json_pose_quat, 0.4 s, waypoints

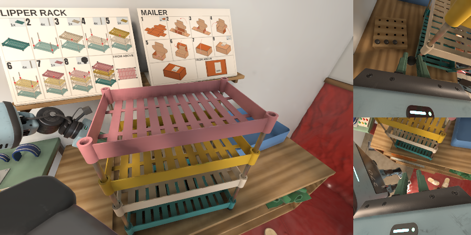R 298 -147 458, 15 55 -82, 96 -27 0, 24. L 418 467 208, 51 -52 -68, -72 -69 -1, 23. Base. Head 27 36. Camera 163 40 636, 72 37 -59, 45 -89 0
{"right": {"position": [0.298, -0.147, 0.458], "rotation": [0.181, -0.761, -0.575, -0.238], "gripper": 0.024}, "left": {"position": [0.418, 0.467, 0.208], "rotation": [0.153, 0.843, -0.362, 0.366], "gripper": 0.023}, "base": [0.000, 0.000, 0.000], "head": [0.470, 0.627]}

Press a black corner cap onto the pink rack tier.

{"right": {"position": [0.297, -0.147, 0.459]}, "left": {"position": [0.394, 0.482, 0.281], "rotation": [0.146, 0.842, -0.293, 0.429], "gripper": 0.000}, "head": [0.469, 0.628]}
